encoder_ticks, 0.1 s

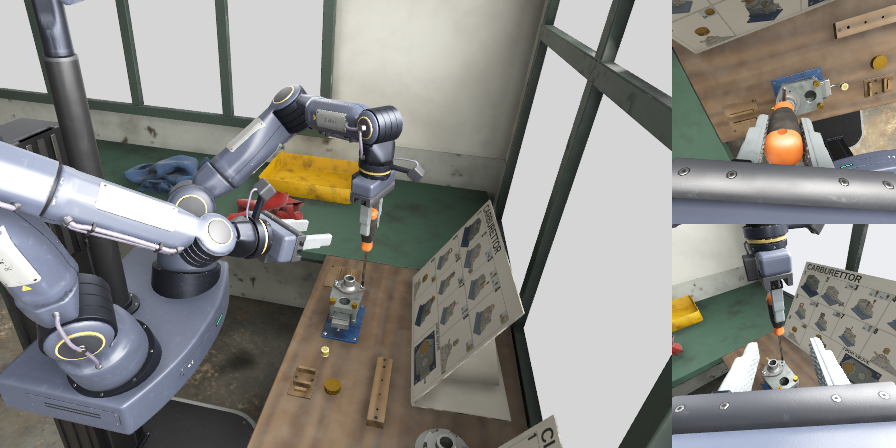R joints -38 1 -13 131 107 22 44, 401 23 313, 55 78 -30, 82 -57 0, 54. L joints 27 41 72 80 126 -99 -158, 490 177 256, 0 0 -100, -35 -94 0, 33. Torso joints 454. Base. Camera 564 -691 757, -14 85 -50, 98 20 5
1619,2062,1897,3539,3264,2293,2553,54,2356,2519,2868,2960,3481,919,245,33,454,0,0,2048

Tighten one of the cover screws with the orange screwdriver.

1618,2062,1897,3539,3265,2293,2553,54,2338,2486,2810,2958,3519,944,532,0,455,0,0,2048
